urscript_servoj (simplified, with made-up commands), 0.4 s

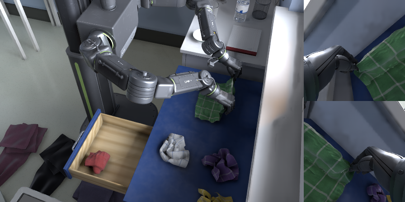R joints 103 35 -123 98 43 -47 87, 629 -143 199, 19 1 -98, 98 5 19, 0, tips 12 33 106, 16 43 106, 5 42 107, -11 38 102, -23 40 91. L joints 89 25 -102 91 40 -65 84, 629 48 200, 18 0 -98, -98 0 -18, 0, tips 9 -36 105, 19 -40 105, 1 -42 106, -11 -38 103, -23 -40 92. Torso joints 564. Base. Camera 606 -992 1217, -23 60 -77, 95 32 -3
right: servoj([1.8057, 0.6171, -2.1434, 1.7019, 0.7534, -0.8171, 1.5248])
right: rq_move(255)
right: set_thumb([0.012, 0.033, 0.106])
right: set_index([0.016, 0.043, 0.106])
right: set_middle([0.005, 0.042, 0.107])
right: set_ring([-0.011, 0.038, 0.102])
right: set_little([-0.023, 0.040, 0.091])
left: servoj([1.5478, 0.4304, -1.7783, 1.5955, 0.6899, -1.1262, 1.4628])
left: rq_move(255)
left: set_thumb([0.009, -0.036, 0.105])
left: set_index([0.019, -0.040, 0.105])
left: set_middle([0.001, -0.042, 0.106])
left: set_ring([-0.011, -0.038, 0.103])
left: set_little([-0.023, -0.040, 0.092])
set_torso([0.564])
set_base([0.000, 0.000, 0.0000])

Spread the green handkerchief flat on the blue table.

right: servoj([1.7453, 0.7177, -2.1258, 1.9502, 0.4266, -0.9854, 1.7485])
right: set_thumb([0.015, 0.062, 0.094])
right: set_index([0.016, 0.028, 0.100])
right: set_middle([0.004, 0.032, 0.102])
right: set_ring([-0.011, 0.039, 0.102])
left: servoj([1.4996, 0.5101, -1.8114, 1.8540, 0.4338, -1.2606, 1.6653])
left: set_thumb([0.015, -0.061, 0.094])
left: set_index([0.016, -0.028, 0.098])
left: set_middle([0.004, -0.032, 0.102])
set_base([0.000, 0.000, -0.0002])
